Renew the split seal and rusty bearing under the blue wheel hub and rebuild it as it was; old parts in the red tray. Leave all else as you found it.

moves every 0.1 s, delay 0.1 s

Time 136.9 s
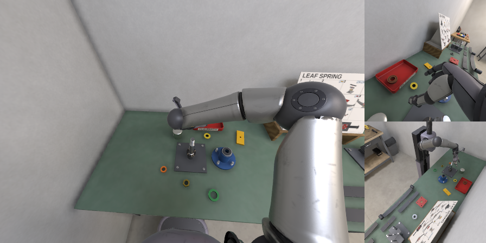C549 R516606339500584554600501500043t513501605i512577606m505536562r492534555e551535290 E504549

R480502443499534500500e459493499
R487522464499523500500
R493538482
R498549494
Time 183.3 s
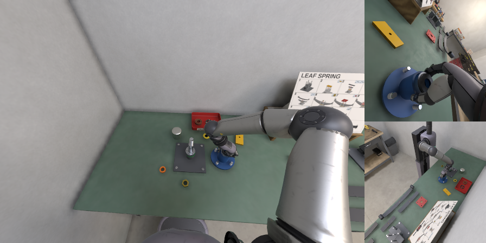C549 R556642323500600500595500470050t512507604i521571605m506569605r492536547e572549289 E504549

R499451499501497500500t506552479i497471493m499473490
R498428498501496500500
R497416498501494500500
R496411498500494500500
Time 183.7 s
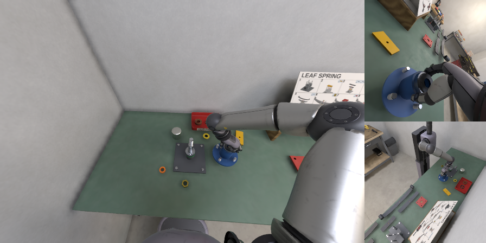C549 R556624323500600500596500474050t512507604i520571605m506569606r492536547e575540282 E504549

R493413499500494499500
R482415500500493499500
R468422500500492500500
R449438501500492500500e464473496
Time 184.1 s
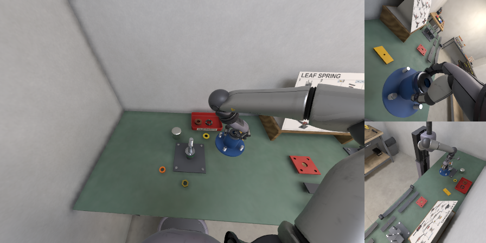C549 R551598323500600500598500481050t512507604i520571605m506569606r492536547e573529274 E504549

R434457501500492500500e452479507
R424475502500493500500e444487516
R421488502500493500500e443496520
R425497502500494500500e445502520
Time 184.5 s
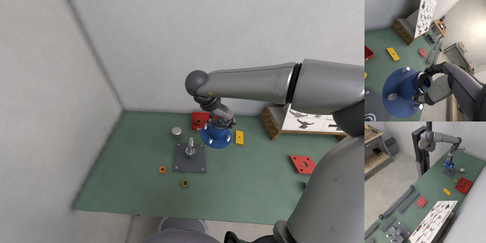C549 R529588324501600499599499490050t512507604i520571605m506569606r492536547e557523277 E504549

R435501501501495500500e450505517
R454505500501496501500e464506513
R473507499e479506509
R489505498e491504505
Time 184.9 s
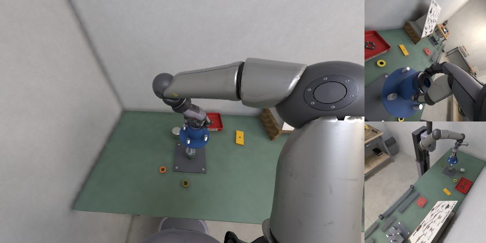C549 R511591325500600500600499495050t512507604i520571605m506569606r492536547e545525282 E504549

Re497502502
hold
hold
hold
